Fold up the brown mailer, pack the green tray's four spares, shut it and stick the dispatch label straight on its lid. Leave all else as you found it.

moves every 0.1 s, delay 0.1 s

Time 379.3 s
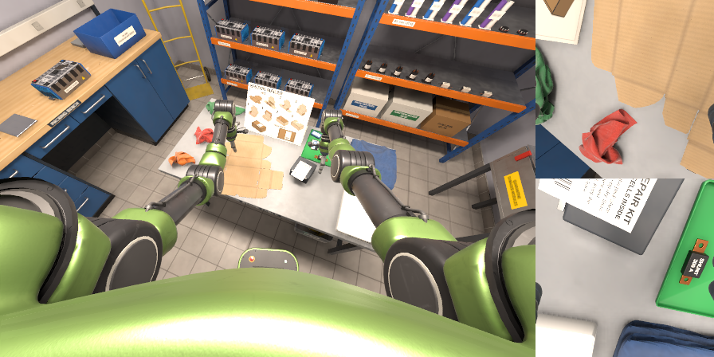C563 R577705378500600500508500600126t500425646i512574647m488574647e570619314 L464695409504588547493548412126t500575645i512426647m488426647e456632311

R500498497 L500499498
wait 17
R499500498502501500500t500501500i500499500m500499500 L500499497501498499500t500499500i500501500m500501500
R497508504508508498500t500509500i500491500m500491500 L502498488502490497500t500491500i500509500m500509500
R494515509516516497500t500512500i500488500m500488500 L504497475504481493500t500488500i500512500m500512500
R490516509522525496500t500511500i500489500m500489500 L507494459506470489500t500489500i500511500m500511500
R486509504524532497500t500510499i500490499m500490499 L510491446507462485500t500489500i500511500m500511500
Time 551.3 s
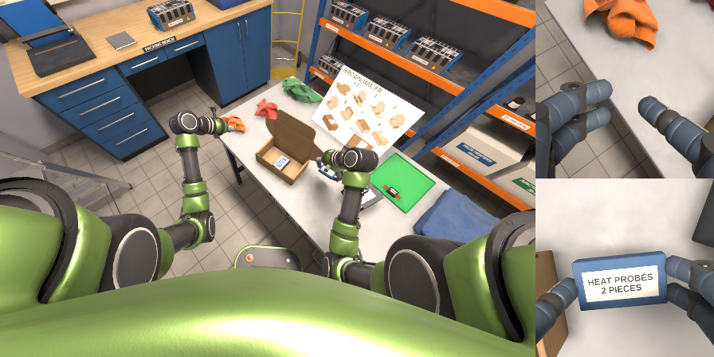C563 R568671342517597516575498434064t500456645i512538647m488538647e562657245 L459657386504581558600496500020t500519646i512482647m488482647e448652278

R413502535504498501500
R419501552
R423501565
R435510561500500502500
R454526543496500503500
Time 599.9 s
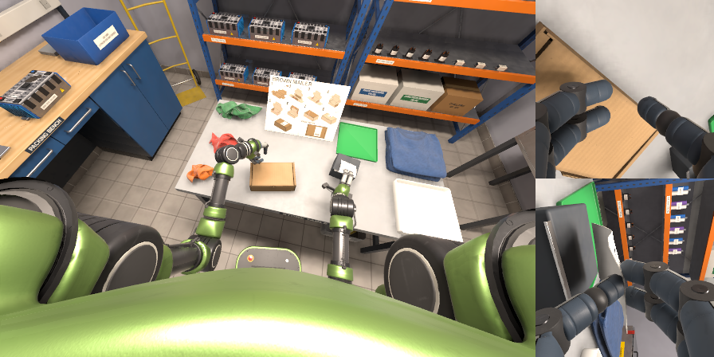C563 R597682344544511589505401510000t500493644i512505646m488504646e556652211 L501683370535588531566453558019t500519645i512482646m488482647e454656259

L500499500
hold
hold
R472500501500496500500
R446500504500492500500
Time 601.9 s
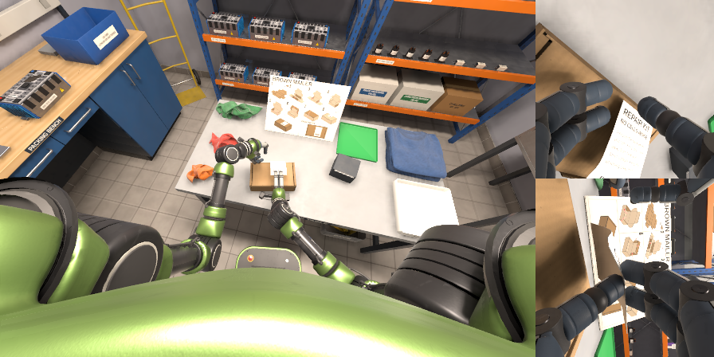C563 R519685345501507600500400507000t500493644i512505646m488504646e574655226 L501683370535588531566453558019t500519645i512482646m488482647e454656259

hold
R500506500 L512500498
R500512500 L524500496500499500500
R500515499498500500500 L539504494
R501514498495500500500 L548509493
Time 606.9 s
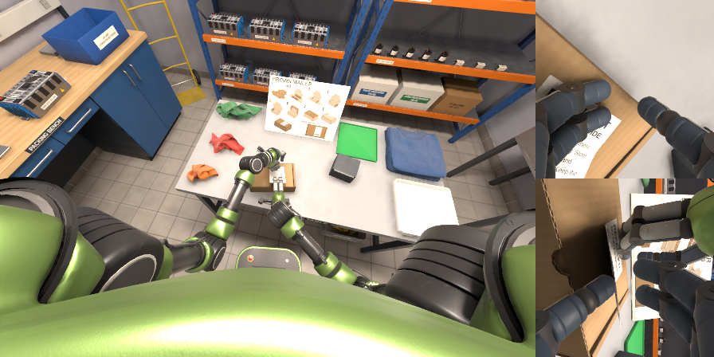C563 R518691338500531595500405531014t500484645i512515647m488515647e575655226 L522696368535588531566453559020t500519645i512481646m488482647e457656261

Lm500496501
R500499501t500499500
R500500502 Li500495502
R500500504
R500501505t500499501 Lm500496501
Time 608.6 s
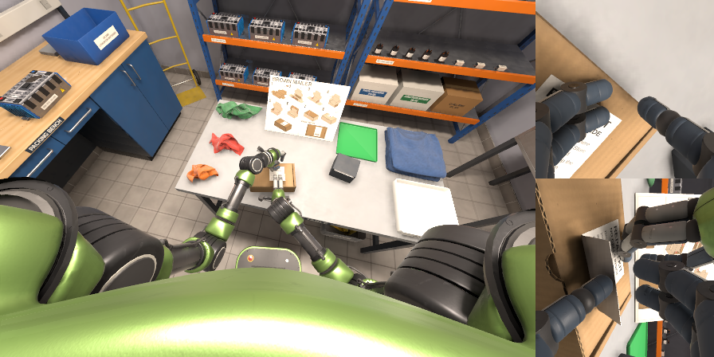C563 R518691341501537593500407537016t500482646i512515647m488515647e572656228 L522696368535588532566453559020t500519645i512482647m488481647e457656261

R499501507466500500500
R499502507467500500500t500497500 Li500494501
R499502505476499500500
R500501504485499500500t500494502
Rt500493502
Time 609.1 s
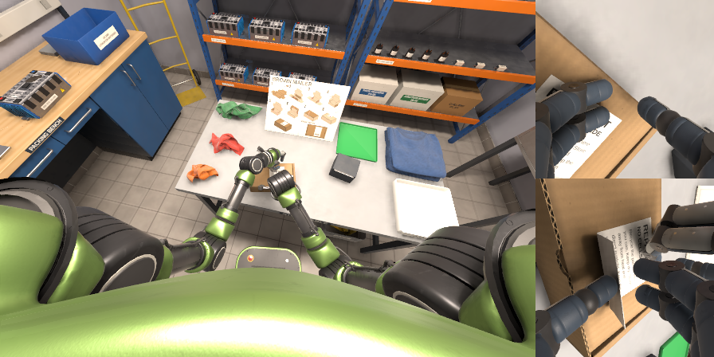C563 R518692343501570571501429570012t500486644i512515647m488515647e561657243 L522696368535588532566453559020t500519645i512482647m488481647e457656261

Rt500493503 Lm500498501
R500502500t500493503
Rt500493503
Rt500499502i500495500m500495500
R500503500t500503501m500494500
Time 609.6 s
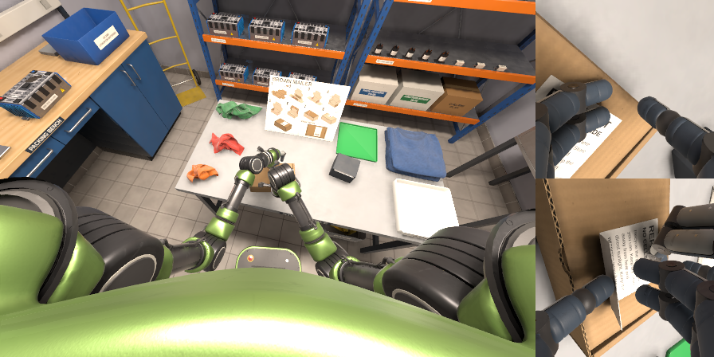C563 R518692343500574567500433574015t500483645i512515647m488515647e559657245 L522696368535588531566453559020t500519645i512482646m488482646e457656261

R500502499t500506500i500495500
R500501497t500507499i500494500m500494500
R500500496t500507500i500495500m500494500
R500501496t500506500i500494500
R500501496t500506500 Li500494502
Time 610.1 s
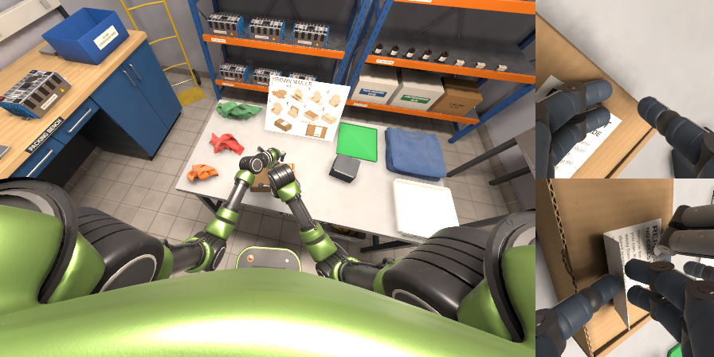C563 R518693342500575567500433575002t500489646i512508647m488508647e560657245 L522696368535588531566453559020t500519645i512482646m488482646e457656261

Rt500504498i500497498m500496498
Rt500509495i500493496m500491496
Rt500514492i500488494m500487494
Rt500515492m500487494
Ri500488495m500487494
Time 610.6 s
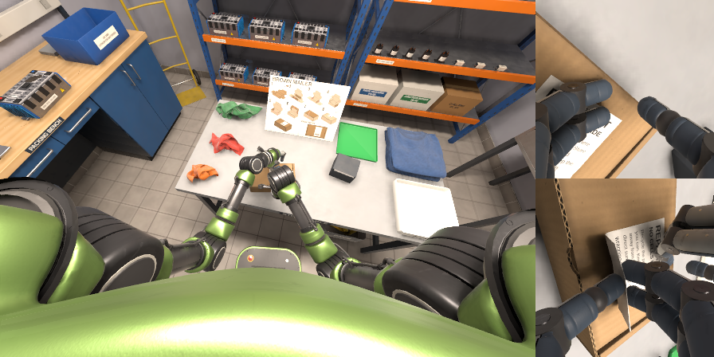C563 R518693342500574567500433574000t500492645i512505646m488505647e560657244 L522696368535588531566453559020t500519645i512482646m488482646e457656261

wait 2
L500502499m500498502
L500501499
L500500499
L500500499
L500499499i500495502
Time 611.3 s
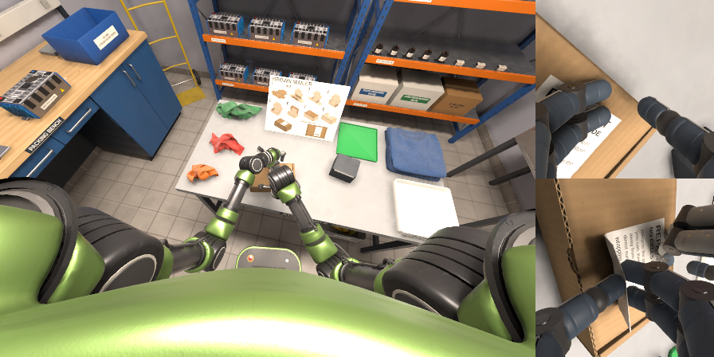C563 R518693342500575567500433575000t500493645i512505646m488505647e560657244 L522696368535588531566453559020t500519645i512481647m488482647e457656261

L500498499m500498500
L499497498
L499496498
L499494499i500497501m500501499
L500493499i500499500
Li500503498
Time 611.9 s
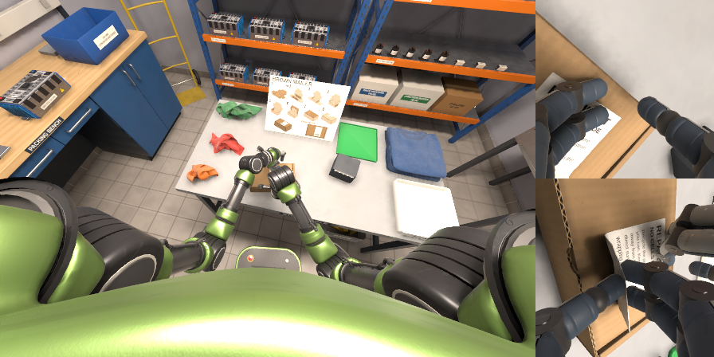C563 R518693341500575567500433575000t500493645i512505646m488505647e560657244 L522695367535588531566453559022t500519645i512478649m488480647e457656260

Li500504498
hold
hold
L485497498i500501500
L471497496
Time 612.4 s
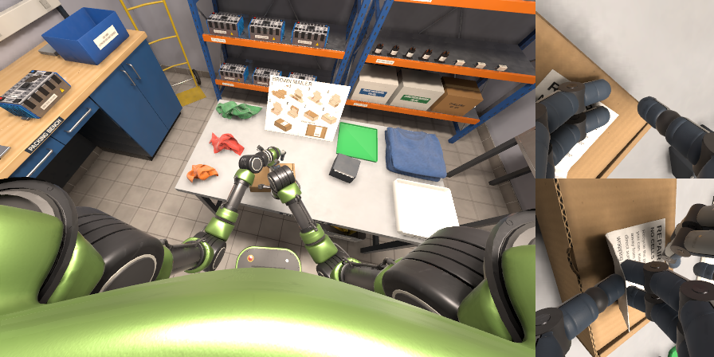C563 R518693341500575567500433575000t500493645i512505646m488505647e560657244 L522693367535588531566453559020t500519645i512481647m488481647e457656260

L460499494
L459502492
L466505492
L475508493
L485509495
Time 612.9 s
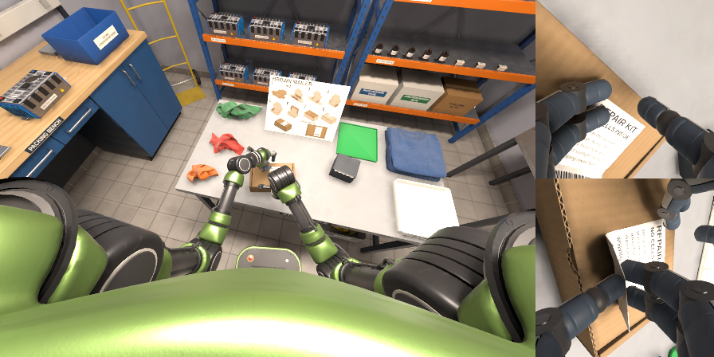C563 R518693341500574567500433574000t500493645i512505646m488505647e560657244 L509693366535588531566453559020t500519645i512482647m488481647e454657255

R500499499501500500500 L492509497
R499497499502500500500 L497507499
R498494499504501500500
R498490499507501500500
R499487501509500500500
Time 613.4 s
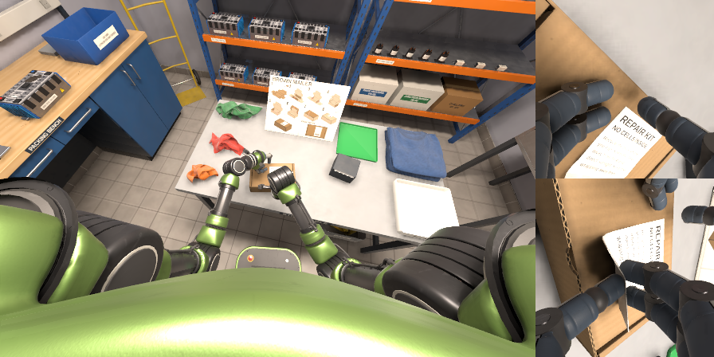C563 R518693341500573568500432573000t500493645i512504646m488505647e560657243 L505696365535588531566453559019t500519645i512483646m488483646e453657253

R499485502510500500500
R499484504512500500500 Li500497501
R499484504513500500500t500511495i500490495m500489495
R500485504513500500500t500509496i500492496m500491496 Lm500498501
R500484504512500500500 Li500496501
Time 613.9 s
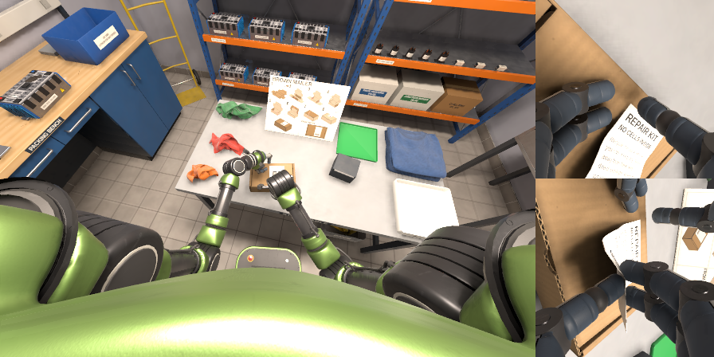C563 R518687343501564577500423564000t500492645i512505646m488504646e562657240 L505696365535588531566453559018t500519645i512484646m488483646e453657254

R500485504511500500500
R500489502508500500500 Li500495501m500497501
Li500495502
hold
Li500495502
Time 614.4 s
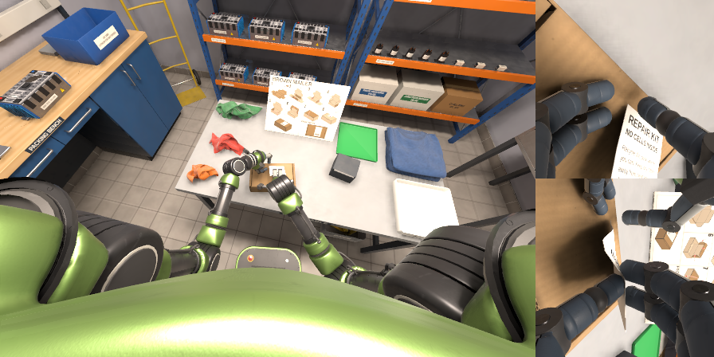C563 R518682344501553585500415553000t500492645i512505646m488504646e564657237 L505696365535588531566453559018t500519645i512484646m488483646e453657254

L500502499i500494502
Lm500497501
Lm500496502
R500497498503500500500 L500500499i500493503
R500495497506500500500 L500497499
R500495496512500500500 L497491500
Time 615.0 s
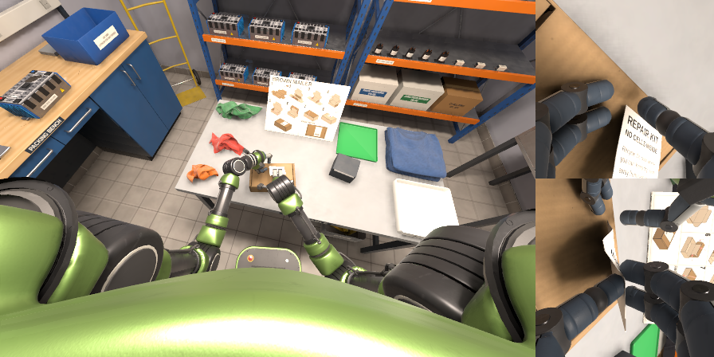C563 R518682344501552585500415552000t500492645i512505646m488504646e564657237 L505696365535588531566453559019t500519645i512483646m488482647e453657254

R500496495517500500500 L494485502
R500500495522500500500 L490476506m500500499
R501503496524500500500 L488469510i500502499m500502499
R500507497525500500500 L488469510i500504498
R500509499524499500500t500510495i500490495m500490495 L490473509i500504498
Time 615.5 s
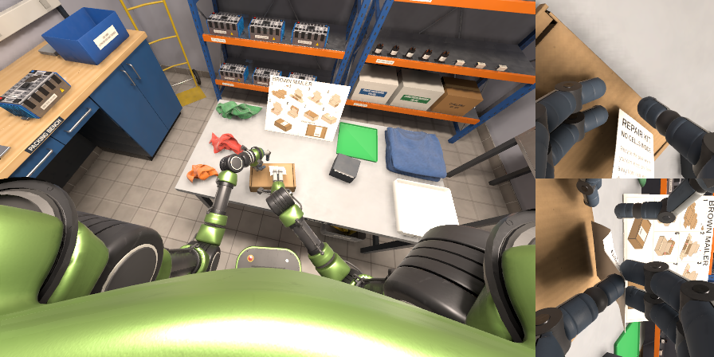C563 R518681344501533594500406533000t500492645i512505646m488504646e570656230 L503690367535588531566453559023t500519645i512477649m488480647e453657255

R500511499520499500500t500512494i500489494m500489494 L493482505i500503499
R499510499515499500500t500510495i500490495m500490495 L496489503
R499507499510499500500t500509496i500491496m500492496
hold
hold
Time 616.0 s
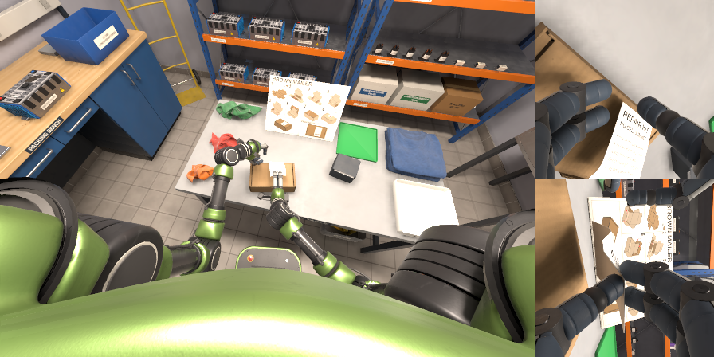C563 R518684344501509600500400509000t500492645i512504646m488503646e575655226 L500683369535588531566453559020t500519645i512482647m488481647e453657258

hold
hold
hold
R499504499500502500500 L507499498
R499508500500504500500 L513499497500501500500
R498512500 L523500497
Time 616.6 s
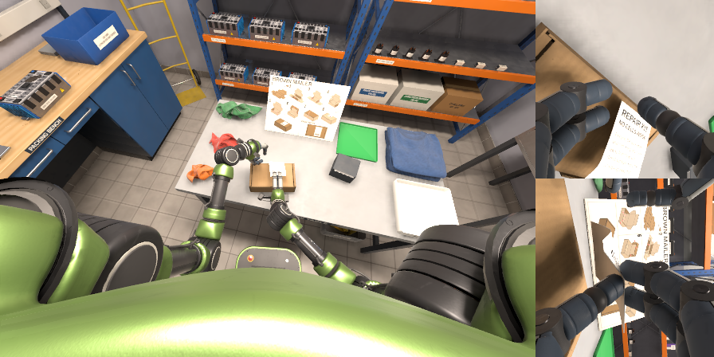C563 R518684344501507600500400507000t500492645i512505646m488504646e575655226 L501683369535588531566453559020t500519645i512482647m488481647e454657258

R499513500 L530502496
R500513499498501500500 L537506495
R500512499495501501500 L541510493
R500510499490501501500 L540515493
R500507499486500501500 L534520493
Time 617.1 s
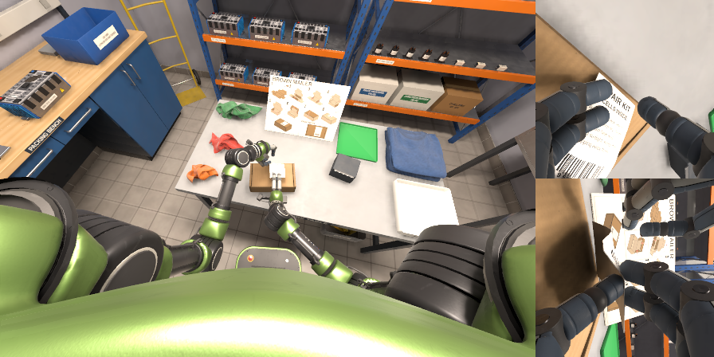C563 R517689344504508600500400508000t500492645i512505646m488504646e574655228 L512685368535588531566453558020t500519645i512482647m488481647e455656259

R500503499483500500500 L523523495
R500501499482500500500 L513524496
R499500499486500500500 L505521498
L501518498
L500514499
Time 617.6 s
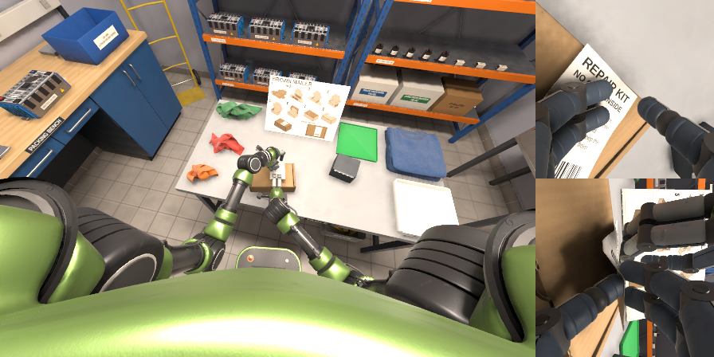C563 R517692344505528596501404528000t500492645i512505646m488504646e571656230 L521693366535588531566453558020t500519645i512482647m488481647e456656259

L500511499
L500508499
Rt500510496m500491496 Lm500499500
Li500497501
hold
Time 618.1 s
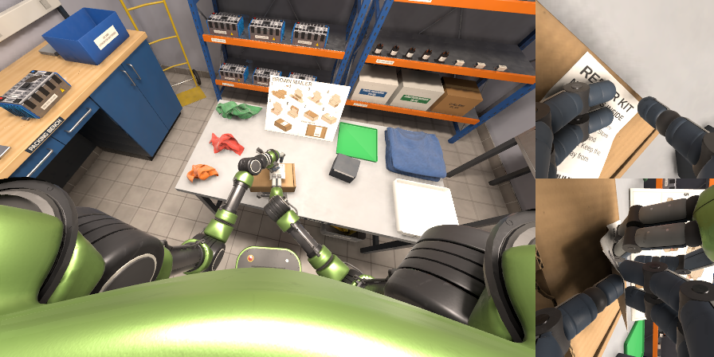C563 R517692344505531595501405531000t500492645i512504646m488504646e570656231 L521696366535588531566453558017t500519645i512485646m488485646e456656259

Ri500492496 Li500495502m500496502
Li500494502m500495501
Li500493502m500494502
Li500492502
Li500492503m500493502
Li500491503
Rt500507497i500494497m500493497 Li500491503m500492502
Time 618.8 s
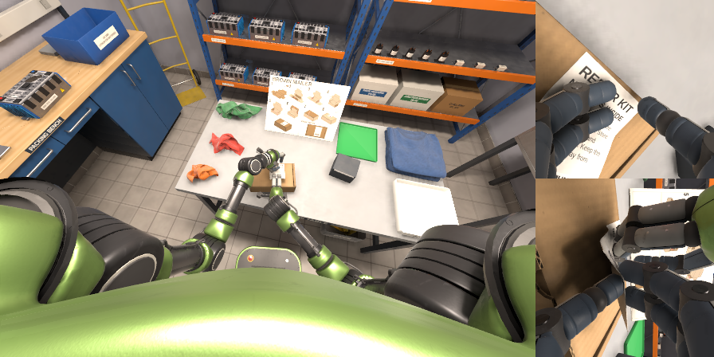C563 R517692344505531595501405531000t500492645i512504646m488504646e570656231 L521696367535588531566453558017t500519645i512485645m488484646e456656259

R500499500t500502499i500498499m500498499 Li500490503
R500498500t500499500i500501500m500501500 Lm500492503
R500498501t500498500i500502500m500502500 Li500490504m500492503
R500497501t500497500i500503500m500503500 Li500489504m500491503
R500497501t500495500i500505500m500505500
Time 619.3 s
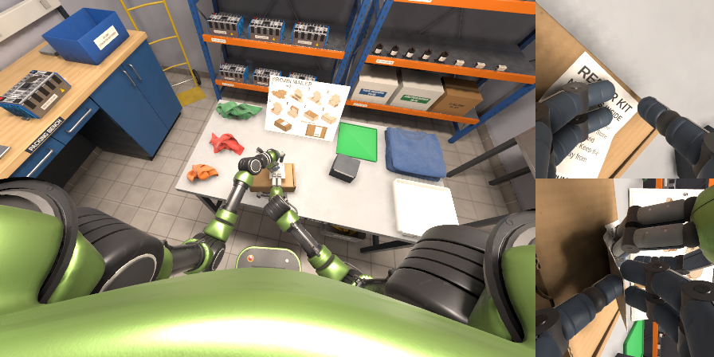C563 R517691344505531595501405531000t500490645i512506646m488506646e570656231 L521696367535588531566453558018t500519645i512484646m488483646e456656260

Rt500492500i500508500m500509500 Li500489503
R500498500t500492500i500507500 Li500488503
R500499499t500493500 Lm500491502
R500499498t500495500 Lm500491503
R500500497i500502500 Li500487504m500490503
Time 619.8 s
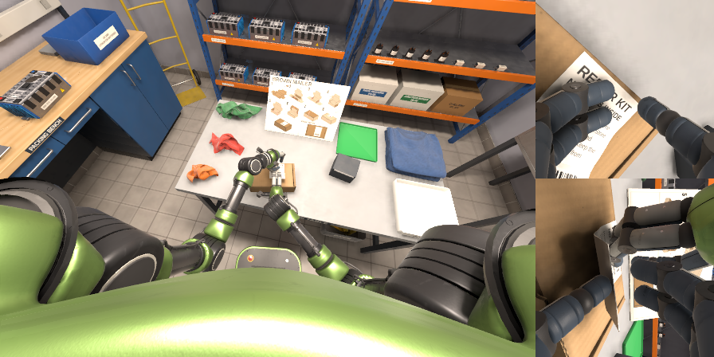C563 R517691344505531595501405531016t500481645i512514646m488514646e570656231 L521696367535588531566453558018t500519645i512484646m488483646e456656260

R500500496
R500500496t500501501i500501501
R500499496 Li500487503
R500499496t500503500
R500499496t500503500 Li500486503
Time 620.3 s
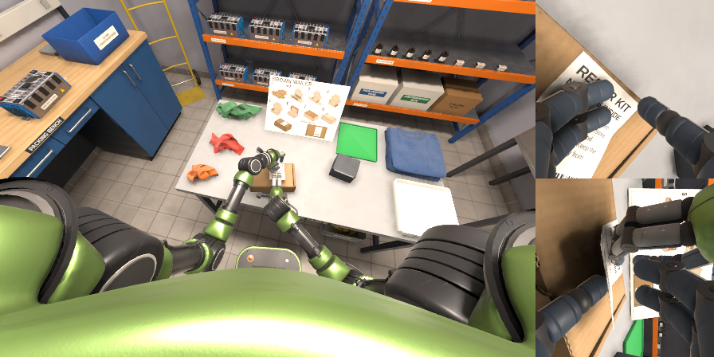C563 R517691343505531595501405531019t500479646i512515647m488515646e571656230 L521696367536588531566453558019t500519645i512483646m488483647e456656260

R500499495t500504499 Lm500490502
R500499495t500504499
R500499494t500505499
R500499494 Li500486504m500490503
R500499494t500506498
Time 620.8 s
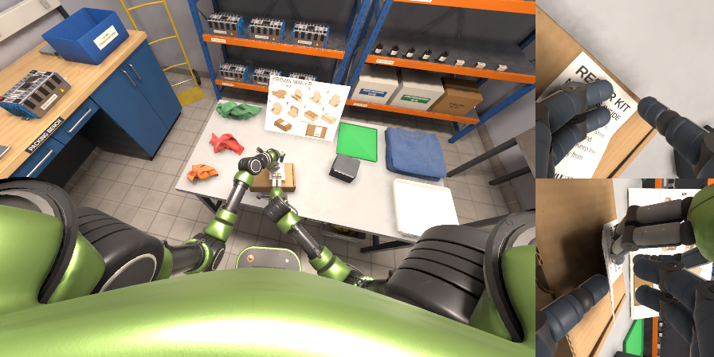C563 R517691342505531595501405531018t500480647i512515647m488515646e571656230 L521696367536588531566453558019t500519645i512482646m488482646e456656259

R500500494
R500500495t500505498 Li500487503
Rt500505498
R500499496t500505497 Lm500492502
hold
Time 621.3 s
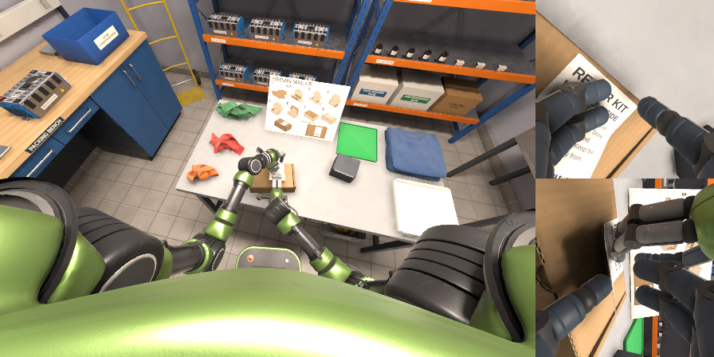C563 R517691342505531595501405531016t500482646i512515647m488515646e572656229 L521696367535588531566453558020t500519645i512481647m488481647e456656259

Li500488503m500493502
Rt500505498
hold
hold
R500500497t500504498 Lm500494502
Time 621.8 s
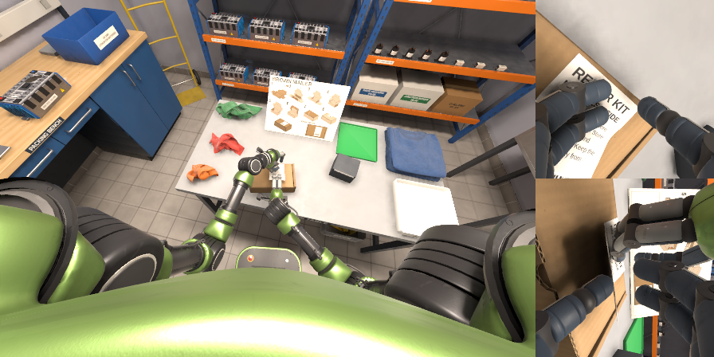C563 R517691341505531595501405531015t500483645i512515647m488515646e572656229 L521696367535588531566453558020t500519645i512481647m488481647e456656259

R500500496
hold
R500499495
Rt500503499
R500499495 Li500489503m500495502
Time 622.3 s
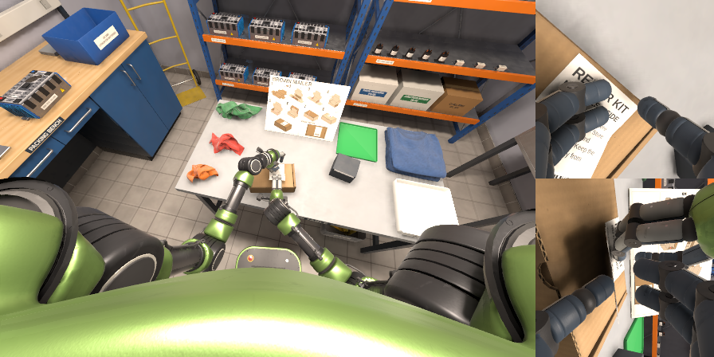C563 R517691341505531595501405531015t500483645i512515647m488515646e572656229 L521696367535588531566453558020t500519645i512481647m488481647e456656259

R500499495t500503499
R500500495t500501500
Rt500499501
R500501498 Lm500495502
R500500498t500499501
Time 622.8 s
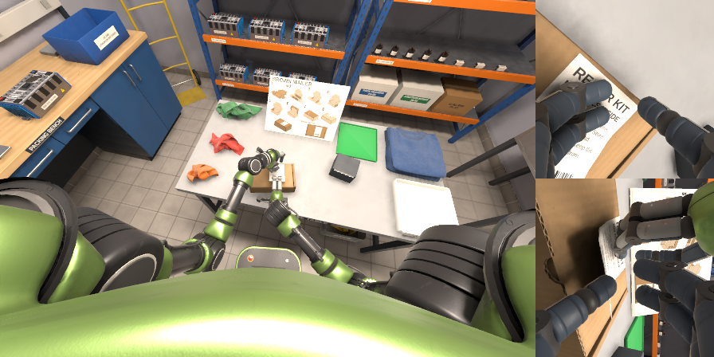C563 R518691339505531595501405531013t500485645i512515647m488515646e573656229 L521696367535588531566453558020t500519645i512482647m488481647e456656260

R500500498
R500500497
R500500497
R500500497
R500500497
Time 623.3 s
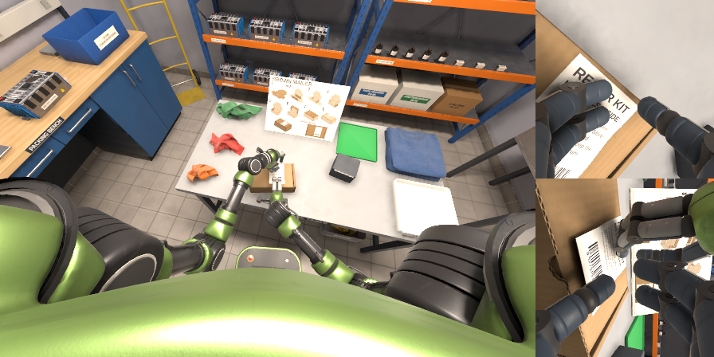C563 R517691338505531595501405531014t500484646i512515647m488515646e574655228 L521696367535588531566453558020t500519645i512482647m488481647e456656260

Lm500496501
hold
hold
Lm500496502
hold
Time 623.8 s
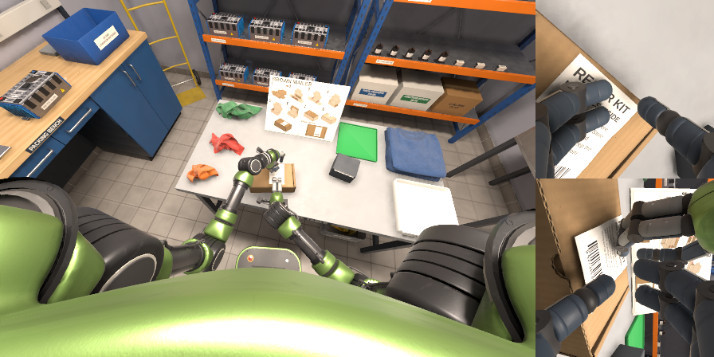C563 R517691338505531595501405531014t500484646i512515647m488515646e574655228 L521696367535588531566453558020t500519645i512482646m488481647e456656260

Li500488504
hold
hold
R500500501
Lm500496501
R500501501
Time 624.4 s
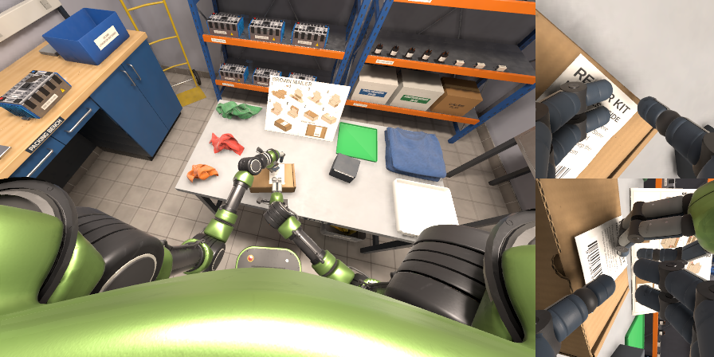C563 R517691338505531595501405531014t500484646i512515647m488515646e574655228 L521696367535588531566453558019t500519645i512482647m488482647e456656260

R500501501
hold
hold
R500497495 L500505499
R501493487 L500503499
R508486477 L500501499
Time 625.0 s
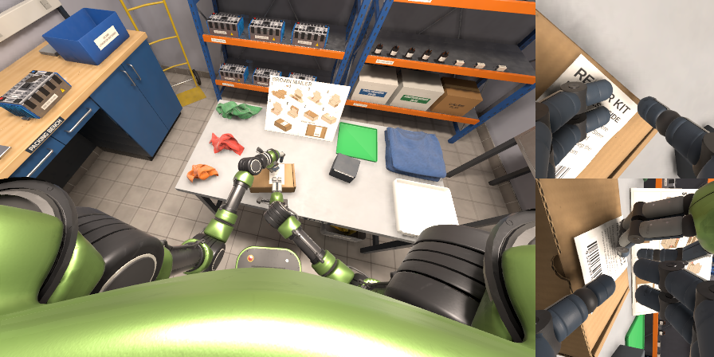C563 R517691338505531595501405531014t500484646i512515647m488515646e574655228 L521696367535588531566453558019t500519645i512482647m488482647e456656260

R517479468 L500499499i500488503
R533472463 L500498499
R547466463 L500496499m500498500
R555465469 L499494498m500501500
R555468478 L499492498i500492501m500503499
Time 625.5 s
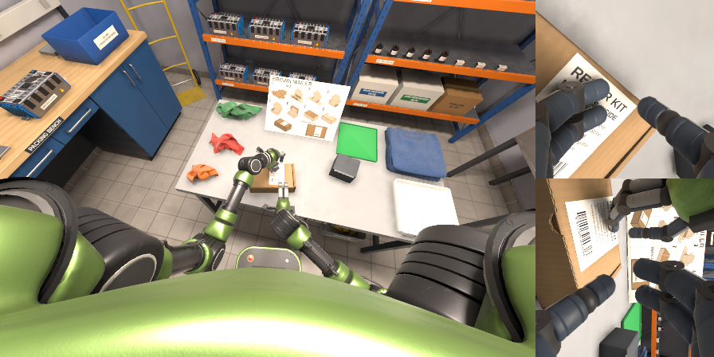C563 R525683326504531595501405531014t500484646i512515647m488515646e584652218 L521695366535588531566453558023t500519645i512479648m488479648e456656259

R540477486
R523487493 Li500500499
Li500508498
Li500509498
Li500508499
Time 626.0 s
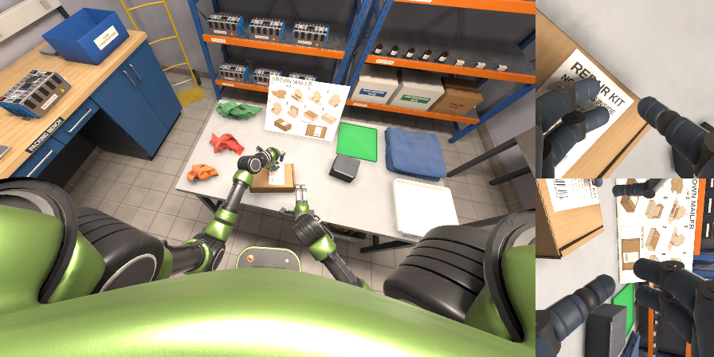C563 R540675321504531595501405531014t500484646i512515647m488515646e589646205 L521693366535588531566453558024t500519645i512474648m488481647e456656259

Li500504499
hold
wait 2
R499500498 L499499499
hold
hold
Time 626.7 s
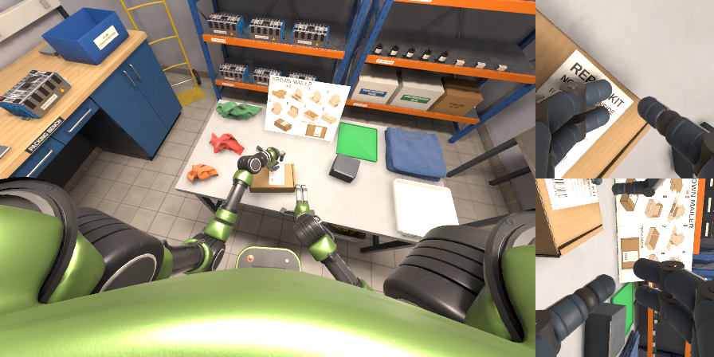C563 R540675321505531595501405531014t500484646i512515647m488515646e589646204 L521693366535588531566453558020t500519645i512482647m488481647e456656259

hold
L501500491500499500500
L502500484
L502503479
L501506479
L500510484
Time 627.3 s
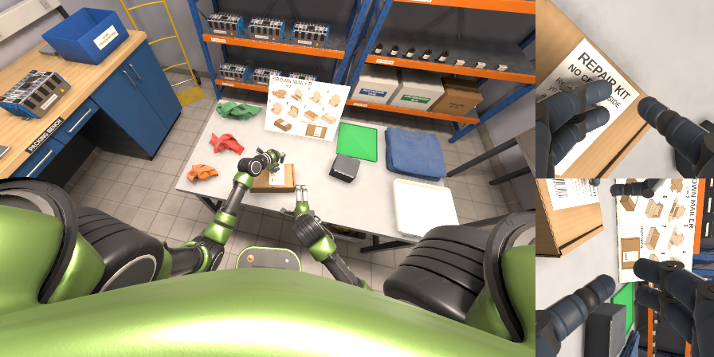C563 R540675320505531595501405531014t500484646i512515647m488515646e589645204 L521693363535588531566453559020t500519645i512482647m488481647e455657256

L499512490
L499510495
hold
hold
hold
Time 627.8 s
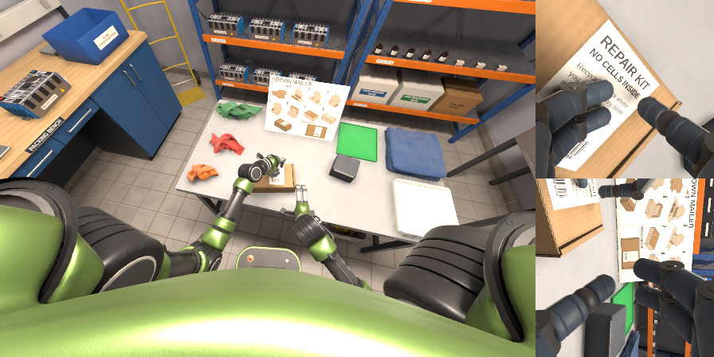C563 R540675321505531595501405531014t500484646i512515647m488515646e589645205 L521696359535588531566453559018t500519645i512483646m488483646e454657253

hold
L500502499
L500497499i500497502m500498501
L500493498i500496502m500497501
L500490493
R500499499 L500489486m500499500
L499494481i500500499
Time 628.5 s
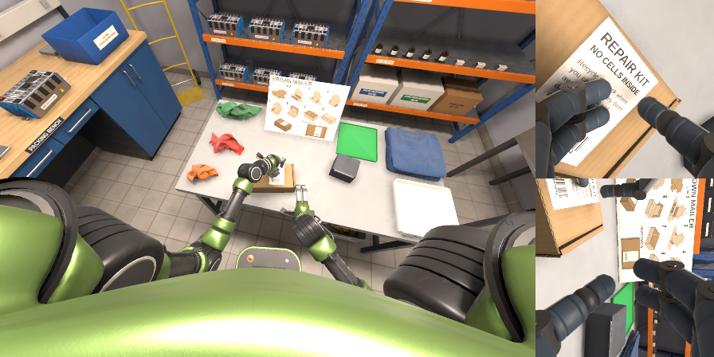C563 R540675320505531595501405531014t500484646i512515647m488515646e589645204 L521695358535588531566453559020t500519645i512481647m488481647e453657252

L499501479i500501499m500501500
L499508484
L500512490
L500510495
hold
